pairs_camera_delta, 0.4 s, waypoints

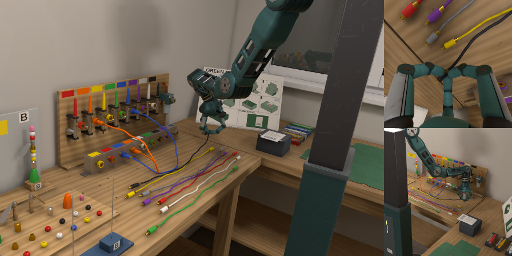R 67 25 1479, -10 92 37, -99 -11 1, 8, tips 0 -17 136, 8 5 135, -10 6 136. Base. Camera 1403, 10 -94 -32

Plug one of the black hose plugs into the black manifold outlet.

position x=+8 y=-86 z=-34 rotation rx=+0.1 ry=-24.4 rz=-6.8 grip=-8 thumb thumb_x=+0 thumb_y=+12 thumb_z=-7 index index_x=-9 index_y=-6 index_z=-8 middle middle_x=+11 middle_y=-7 middle_z=-10 | base forward=+0 left=+0 turn_left=+0.0
